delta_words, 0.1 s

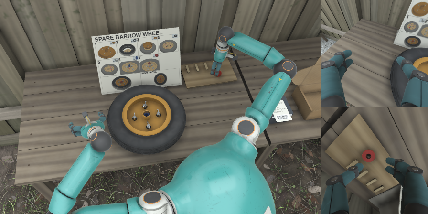R 305 1165 999, -1 100 0, -40 0 -92, 52, tips 0 -35 145, 12 34 146, -12 34 147. L -291 1046 613, -43 58 69, 85 1 52, 105, tips 0 62 145, 12 -60 147, -12 -60 147. Base. Camera 1246, 1 84 55, 100 -1 0

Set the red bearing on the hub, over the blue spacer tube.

R right 16 down 11 away 13 cw 4t500500500i500500500m500500500 L right 0t500500500i500499500m500500500 B500500500
